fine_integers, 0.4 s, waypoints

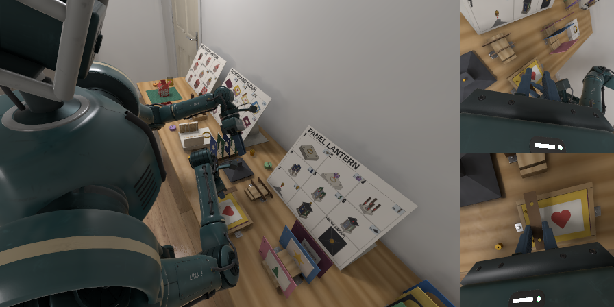R 350 139 69, 34 3 -94, 12 -99 1, 21. L 440 183 217, 12 -69 -71, -57 -64 52, 22. Base. Camera 164 -336 714, 31 69 -66, 93 -35 7
34989,13901,6934,-30768,-1858,-5377,2090,44032,18306,21728,23149,-6689,4325,2246,0,0,0

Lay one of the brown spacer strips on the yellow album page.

34101,15517,5734,-30706,-1971,-5623,0,44081,18385,21678,23153,-6679,4260,2246,-61,16,0
